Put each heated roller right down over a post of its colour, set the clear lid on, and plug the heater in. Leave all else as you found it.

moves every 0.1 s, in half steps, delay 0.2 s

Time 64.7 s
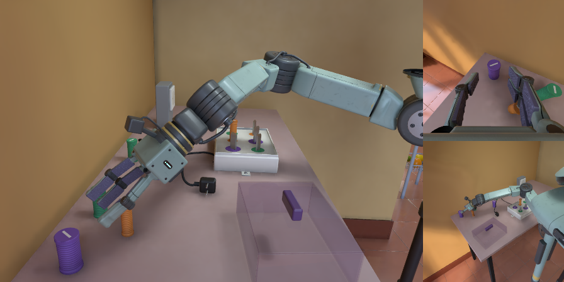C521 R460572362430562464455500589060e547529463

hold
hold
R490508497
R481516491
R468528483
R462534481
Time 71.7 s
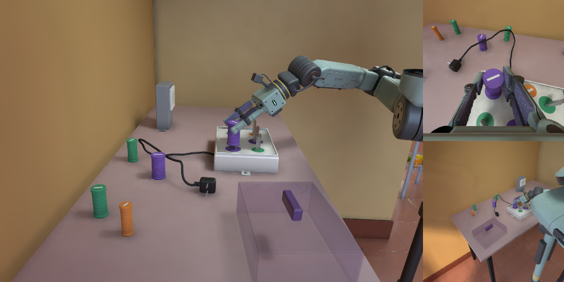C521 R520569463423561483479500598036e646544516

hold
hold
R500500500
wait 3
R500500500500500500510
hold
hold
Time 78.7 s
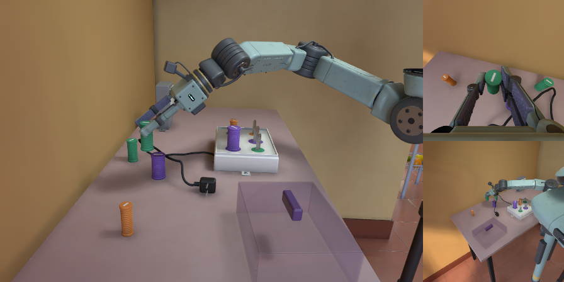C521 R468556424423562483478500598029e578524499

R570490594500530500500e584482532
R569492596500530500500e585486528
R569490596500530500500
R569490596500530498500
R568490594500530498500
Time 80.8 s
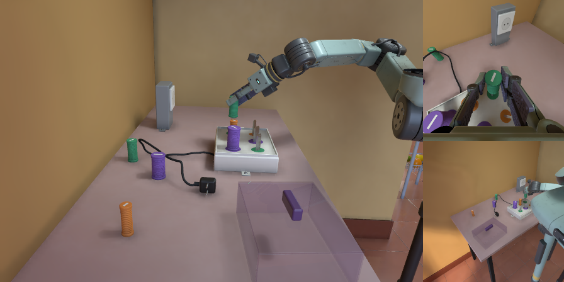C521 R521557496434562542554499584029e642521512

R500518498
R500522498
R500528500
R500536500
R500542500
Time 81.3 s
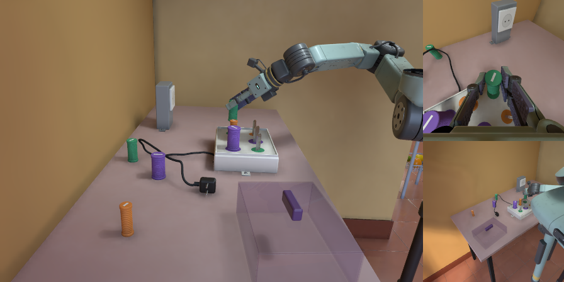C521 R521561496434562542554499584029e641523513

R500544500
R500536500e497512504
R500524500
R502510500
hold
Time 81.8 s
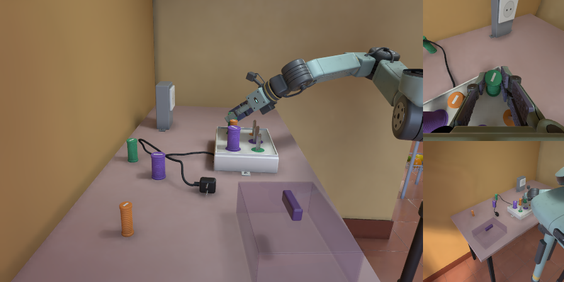C521 R521570496434562542554499584029e640528514

R500502500
hold
R500502500500500500510
hold
hold
hold
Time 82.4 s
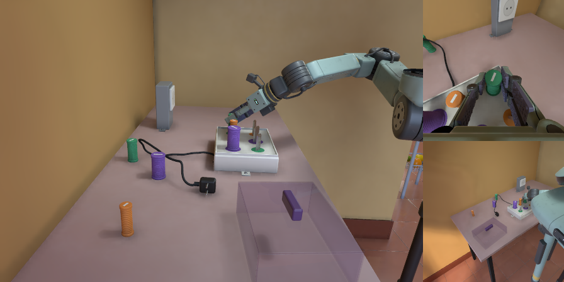C521 R521571496434562542554499584032e640528515

R500500500
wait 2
R502484498
R505464495500500500506
R508436487
R508424473500498498500
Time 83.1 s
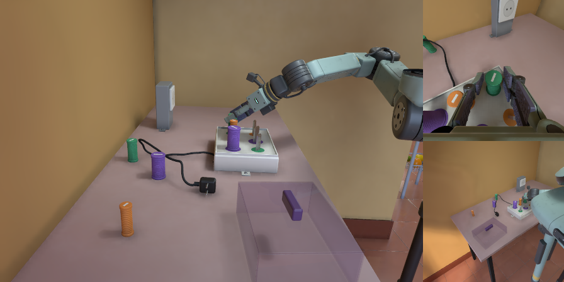C521 R521569496434562542554499584040e641528514

R492444442500490498500e477458491
R474478414498484500500e450472497
R464502398498482500500e427482500
R462510394500482500500e416482496
R464510394500482500500e405506501
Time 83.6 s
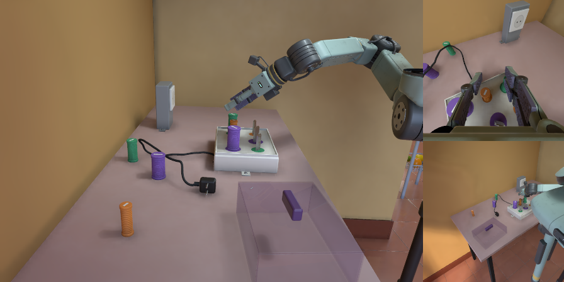C521 R519557482431563537547500588045e637519512

R464510394500482500500e397524502
R462510396500482500500e398518494
R464510398500482500500e404498479
R464510396500482500500e407488471
R464510396498482500500
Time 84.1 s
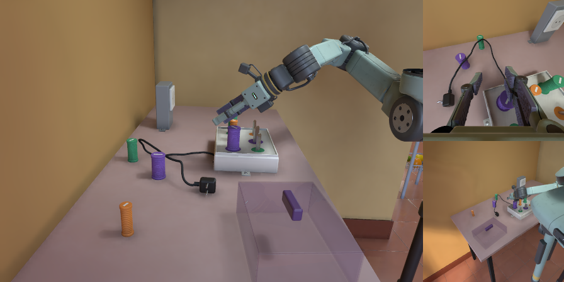C521 R509560455427563526533499595045e612520512

R466510398498482500500
R466508398500482500500
R464510396500480500500
R464510398498482500500
R466510398498482500500e427498445
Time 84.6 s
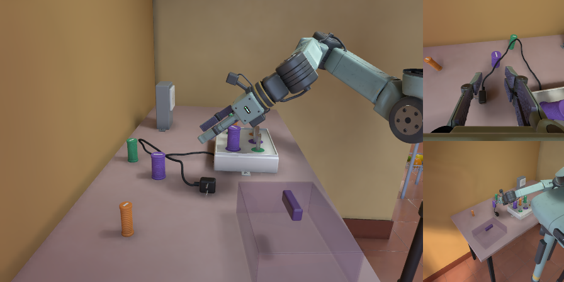C521 R500562427424563514517499599045e587518502

R466508394500480500500
R466508396500480500500
R464510396498482500500
R461512400498482500500
R459516401500482500500
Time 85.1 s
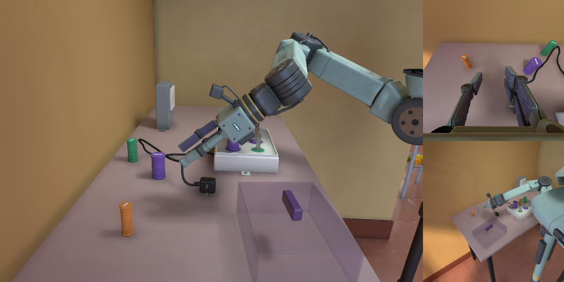C521 R491565400423564501501499600045e567518487

R456522425500486500500
R455528447500490500500
R463526475
R475520491
R486512500
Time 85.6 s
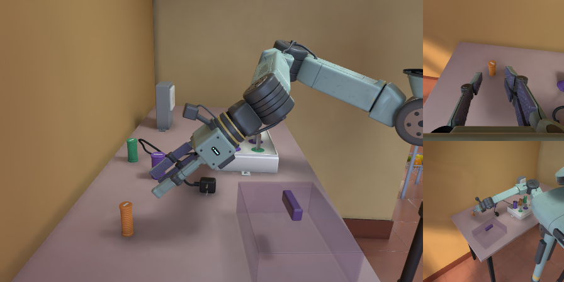C521 R480571380424564492489499599045e553523472

Re502498502
hold
R502498500
hold
hold
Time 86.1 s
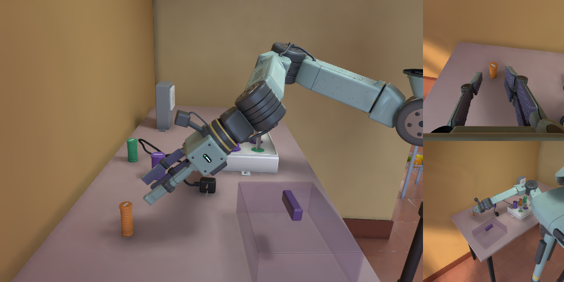C521 R477573380424564492489499599045e552524470

R490508499
R480516497
R466528495
R458534496
R456538496
R460536495
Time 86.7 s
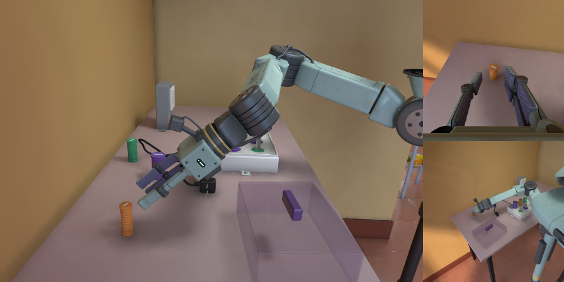C521 R474575379424564491489500599045e550526469

R470526496
R482514498498500500472
R492506499
R496504499
hold
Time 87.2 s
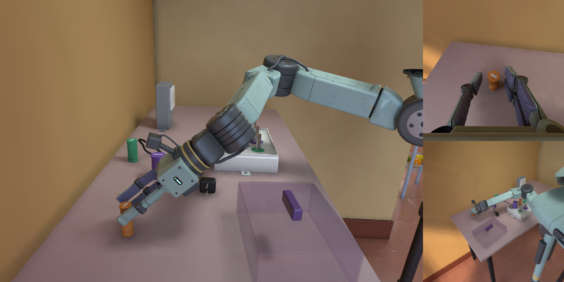C521 R464583378424564491489500599045e547532465

hold
hold
hold
hold
R500482500500500500494
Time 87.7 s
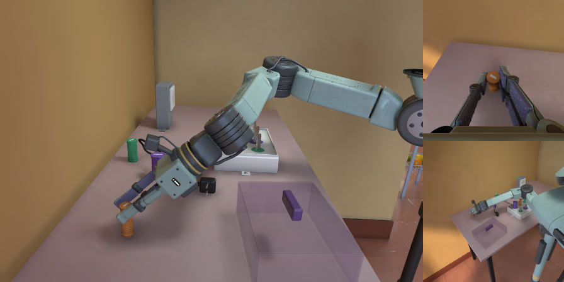C521 R464584378424564491489500599023e547533465

R500460500
R500430500e508458497
R501406504e514446500
R512396518e523442511
R524402534500502500500
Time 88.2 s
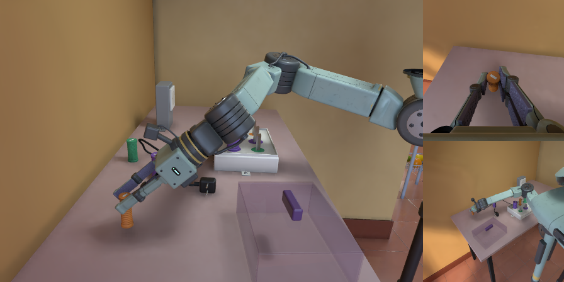C521 R464576378424564491489500599022e548529465

R536426558500504500500e537478552
R548448577500504500500e543504570
R556472593500506500500e553510582
R558488595502506500500
R560496595502506500500
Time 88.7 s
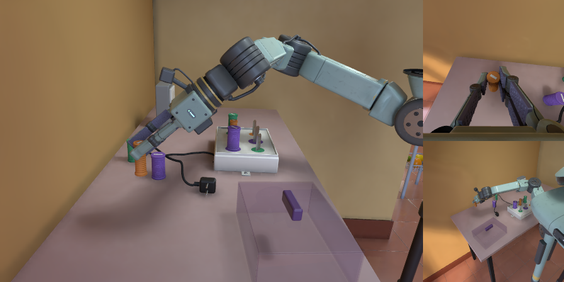C521 R471554389424564493491500600022e557520476

R562498595500506498500
R560498595500506498500
R559498597500506500500
R560500595500506500500
R561500597500506498500
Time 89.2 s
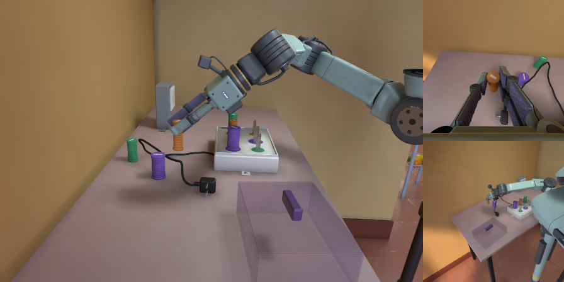C521 R487552414423564497496500600022e576521496

R562498595500506498500
R561496597500506498500
R560498595500506500500e618512536
R561498597500506500500e627512530
R561498597500506500500e624524521
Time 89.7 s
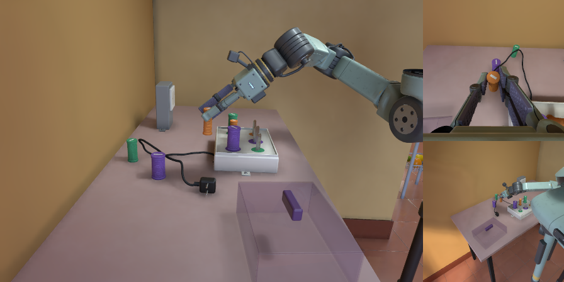C521 R503551439423564501500500600022e602526511

R560496595498506498500
R558496595498506498500
R559496597500506500500
R562498595500506500500
R562498595500508500500
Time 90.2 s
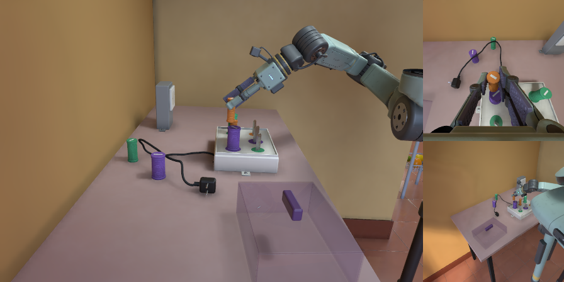C521 R519550464424564504506501600022e634534516

R560496595500508498500
R558500593500506498500
R546516575
R535532555500504500500
R518538529
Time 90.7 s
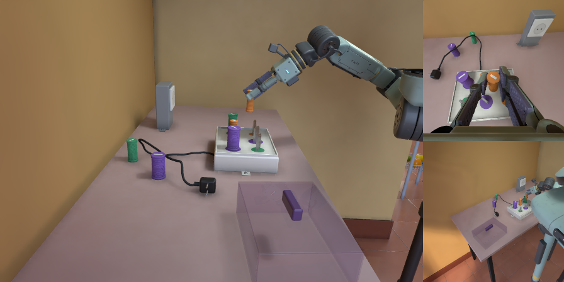C521 R535549489424564508511501599022e659546512

R507532511
R500518500
R498506498
hold
hold
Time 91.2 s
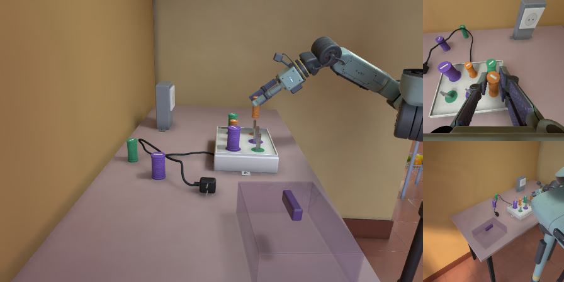C521 R539557496424564509513500599022e666554509

hold
R500506500
R500514500
R500518500
R502520500
R502528500
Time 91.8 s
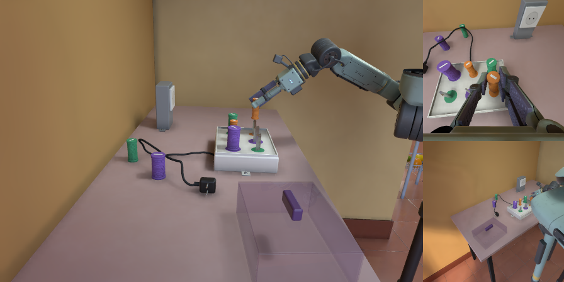C521 R539558496424564510513501599022e666555509

R500538500
R500544500
R500544500
R500534500
R500524500
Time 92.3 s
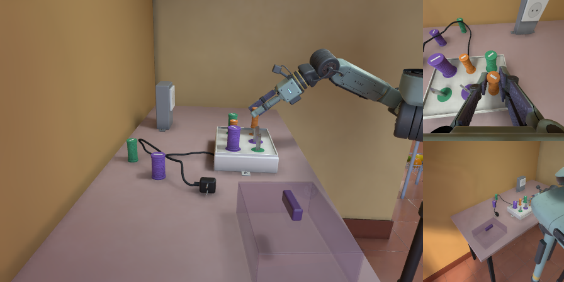C521 R539566496424564510513500599022e668561507

hold
R500504498
hold
hold
R500500500500500500500
hold
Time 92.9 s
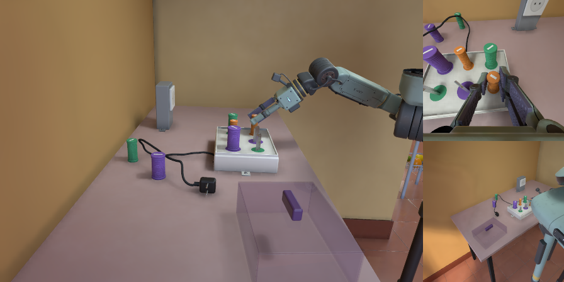C521 R539571496424564510513500599022e669565506

hold
hold
R500500500500500500510
hold
hold
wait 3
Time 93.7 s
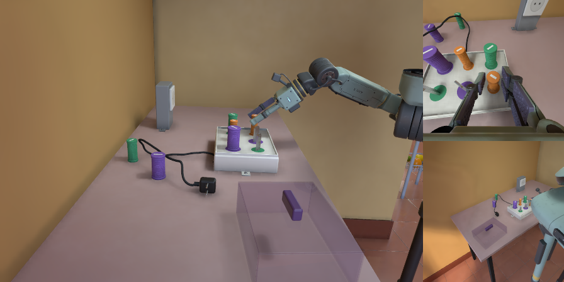C521 R539571496424564510513500599033e669565506

R502484498
R506466497500498498508
R503438494
R491422491501496496500
R454440482501490492500
R417476472502482488500
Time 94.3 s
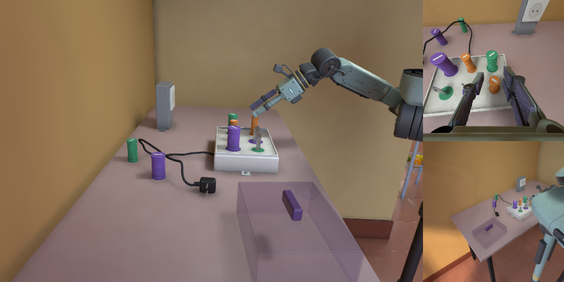C521 R540562495424565509512500599041e668560507

R395500467502480486500
R394504465504480488500
R392504465504480488500
R394504465504480488500
R392504465502480486500
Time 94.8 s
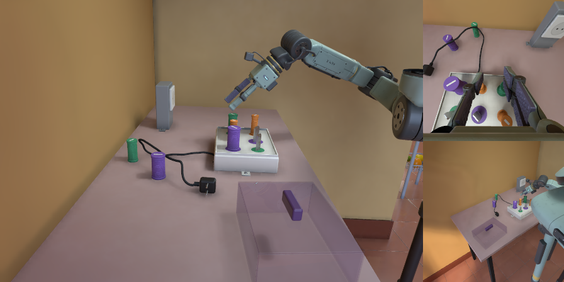C521 R520557488431572500498498600041e643544516

R394506465502480486500
R395506469504482488500
R393504467504480488500
R393506467504480488500
R395506467504480488500
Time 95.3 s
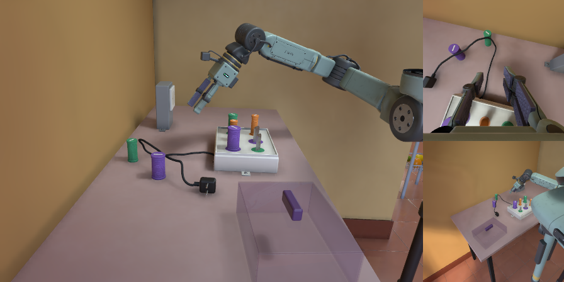C521 R490558479442581489478497597041e610536515

R393506467504480488500
R393506469504482488500
R393510469504482486500
R397514470504482488500
R417528474503484490500
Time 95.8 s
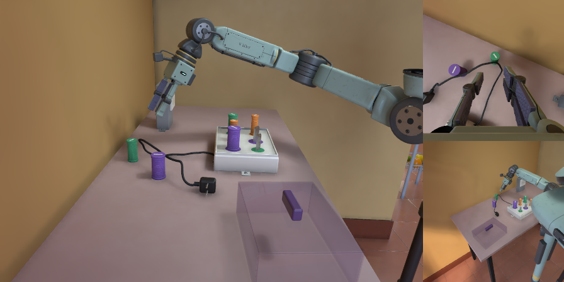C521 R462559470455587482460499592041e578532501

R442542484503490494500
R467544493502496498500
R488538500
R499520504502500500500
hold
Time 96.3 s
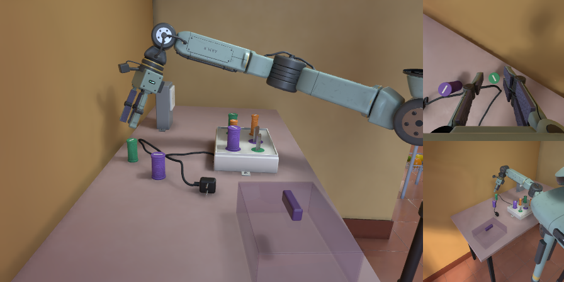C521 R446567464464591479451501587041e556533480

R500502502
hold
hold
hold
hold
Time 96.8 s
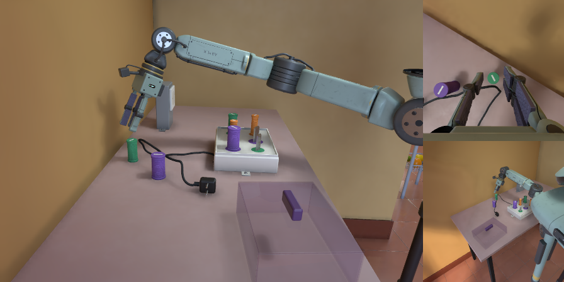C521 R446568465464591479451500587041e556534481

R500510500
R502522502
R502536502
R502544502
R500544500
R500540500
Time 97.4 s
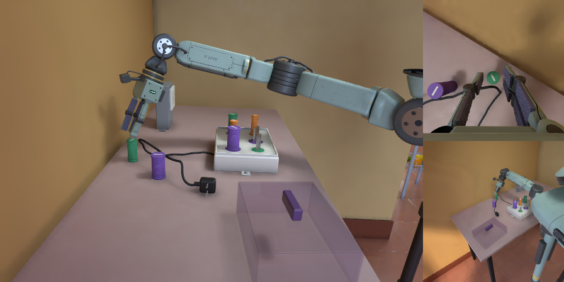C521 R446574465464591479451500587041e557536482

R500528498
R500518500500500500484
R500510500
R500506500
hold
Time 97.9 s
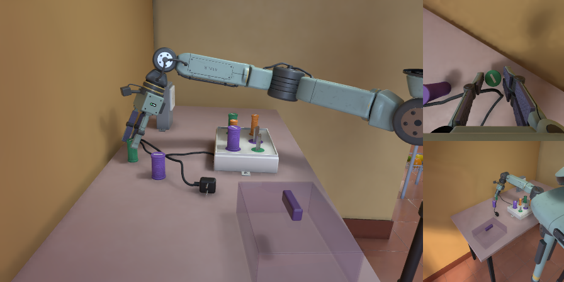C521 R446581465464591479451500587039e558541484

hold
R498486500
R494466499500500500494
R494436497
R497416495
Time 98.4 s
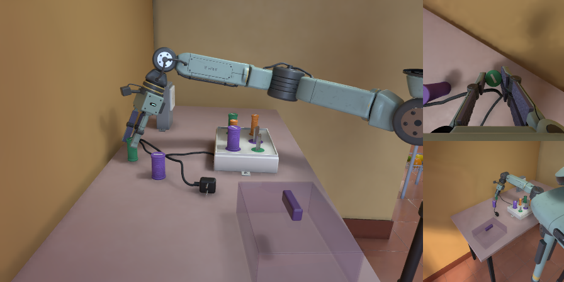C521 R446580465464591479451500587030e558541484

R498400498
R500392500
R514392500
R533402498500502500500
R563438501500504500500
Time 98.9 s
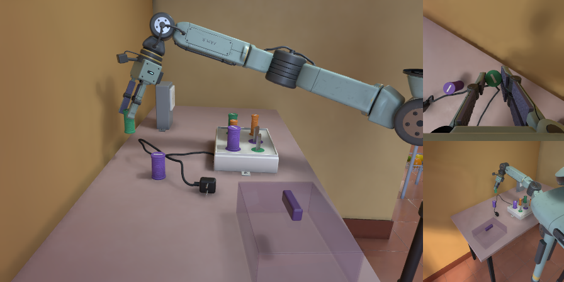C521 R446556465463591479451500587029e555529477

R587472498500504500500
R605494498500504500500
R613502497498506498500
R615504498498506498500e587510573
R616504496498504498500
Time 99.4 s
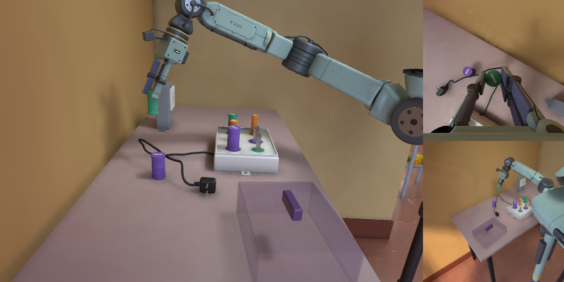C521 R466545464462590482454499589029e569522491

R616504496498504498500
R613504497498504498500
R613504497498506498500
R615504498498506498500
R616504496498506498500
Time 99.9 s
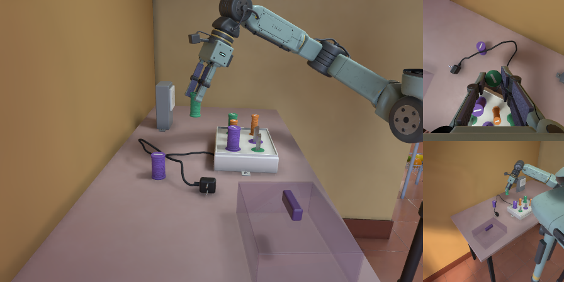C521 R495546463461590483459499591029e593524507

R613504497498504498500
R613504497498504498500
R613506497498504498500
R597518497498504498500
R575534498498504498500
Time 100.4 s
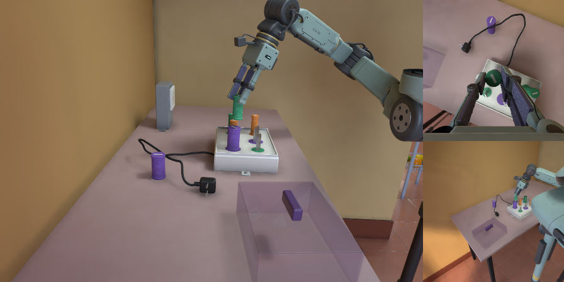C521 R522546463460590485463499593029e618526514

R541540498
R516536498
R500522500
hold
hold
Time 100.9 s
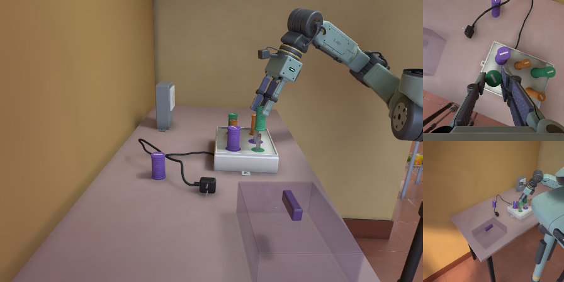C521 R538554462461591485466500594029e633532516

hold
hold
R502506500
R502512500
R502518500
R500520500
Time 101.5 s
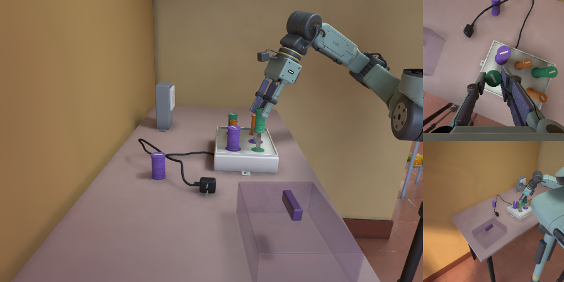C521 R538556462461591485466500594029e633533516

R500528500
R500538500
R500544500
R500542500
R500534500
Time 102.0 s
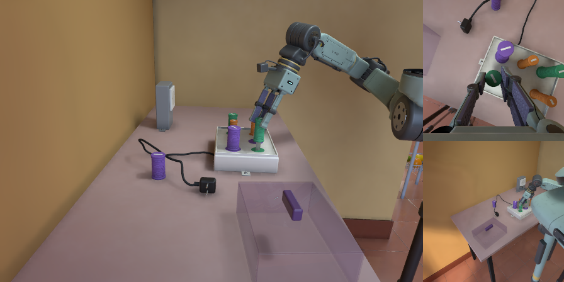C521 R538562462461591485466500594029e634537517

R502524500
Re498510500
R500504500
hold
hold
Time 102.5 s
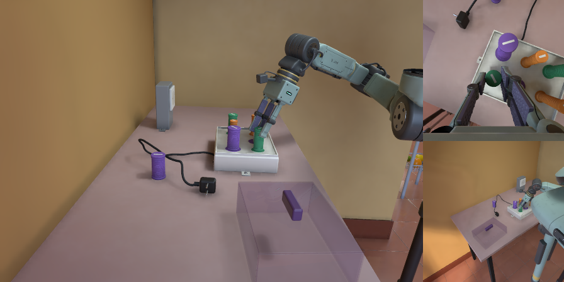C521 R538569462460591485466500594029e636541517

R500500500
hold
hold
hold
R500500500500500500510
R500500500500500500509
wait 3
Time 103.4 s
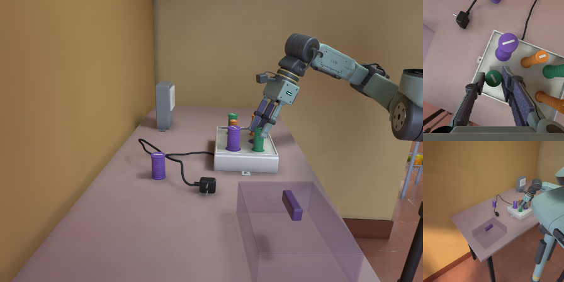C521 R538569462460591485466500594038e636542517

hold
R502486500
R502466500500500500509
R496440499500498500500
R484426496502494498500
R452444485503486496500
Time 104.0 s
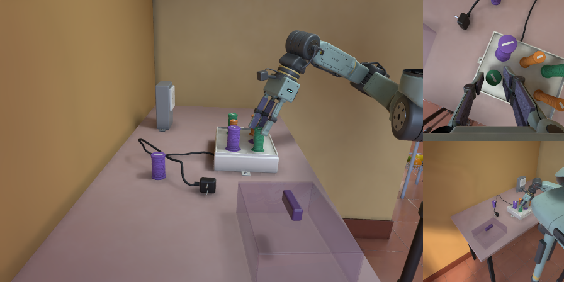C521 R539566462460591485466500594039e635540517

R417480472503478496500
R397502468503474496500
R398508466503474496500
R400508466502474498500
R398508466504474499500
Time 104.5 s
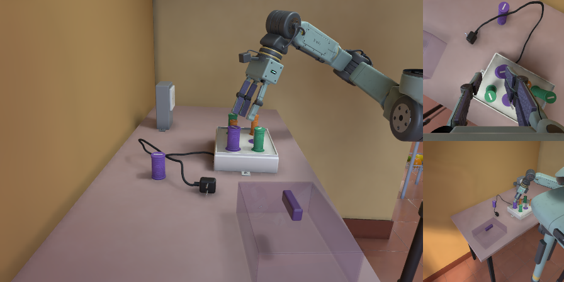C521 R524556458466592482452500588048e616531515

R397508468504474499500
R397508468504474499500
R397508468504474499500
R397508468504474499500
R396512465502474498500
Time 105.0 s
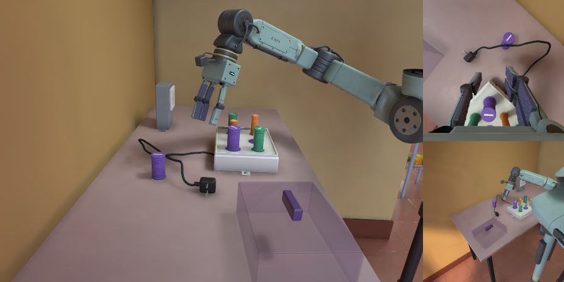C521 R497557449474594477433500574048e587529506

R401518468502476498500
R423532475504482499500
R444544482504486501500
R471544492
R490534499
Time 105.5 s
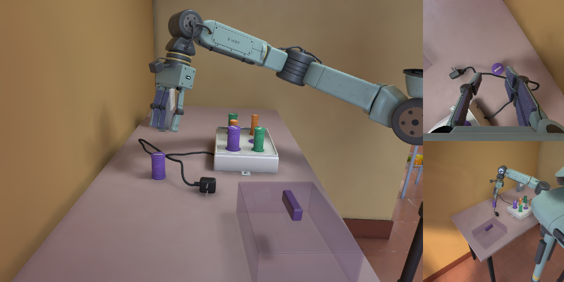C521 R472561441483595474418501557048e563530488

R500518502
hold
R500502502500500500500
hold
R500500500
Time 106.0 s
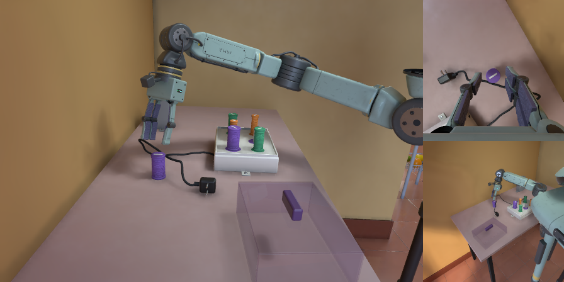C521 R469568439483595474417500555048e561533486

hold
hold
R500510500
R500522500
R500536500
R500540500
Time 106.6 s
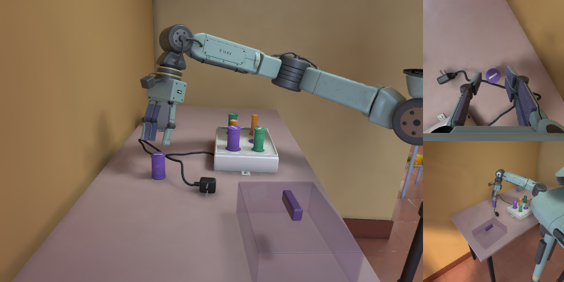C521 R469570440483595474416500555048e561533487

R502542500
R502538500
R500532500
R500522500500500500484
R500512500
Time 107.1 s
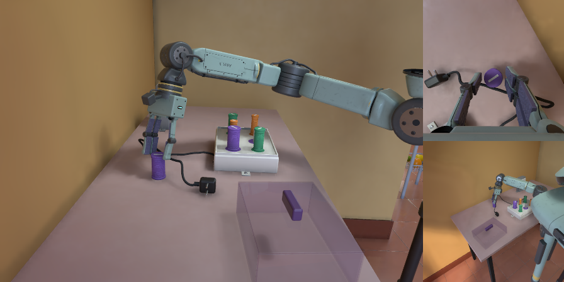C521 R469580440483595474416500555048e562538488

hold
R500502500
hold
hold
R495486495500500500494
